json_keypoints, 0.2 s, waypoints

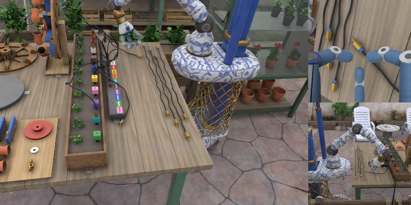R 444 -70 63, -41 38 -83, 80 -29 -53, 26, tips 0 -21 133, 18 11 133, -19 10 132. Base. Camera 699 1331 805, -22 -74 -63, -97 21 9
{"arm": {"points": [493.3, -115.5, 162.6, 425.2, -63.3, 75.6, 462.1, -76.5, 51.1], "thumb": [0.0, -20.9, 133.1], "index": [18.3, 10.5, 132.6], "middle": [-18.5, 10.4, 132.3]}, "base": [0.0, 0.0, 0.000]}

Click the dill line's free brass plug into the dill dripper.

{"arm": {"points": [486.7, -99.8, 124.8, 412.1, -49.4, 42.1, 443.0, -70.2, 14.5], "thumb": [0.0, -21.4, 133.0], "index": [18.2, 10.8, 132.9], "middle": [-19.0, 11.2, 132.2]}, "base": [0.0, 0.2, 0.000]}
